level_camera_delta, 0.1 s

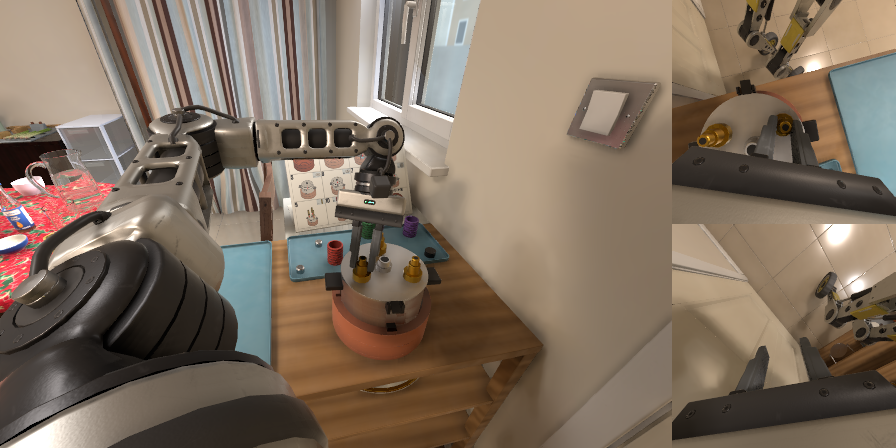R 387 292 -345, 0 100 0, -97 0 24, 44. L 47 308 359, -13 91 -40, -95 0 30, 20. Base. Head 55 33. Camera 487, 0 54 84, 100 0 0

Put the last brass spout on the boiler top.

R500500500 L500500500500500500520 B500500500
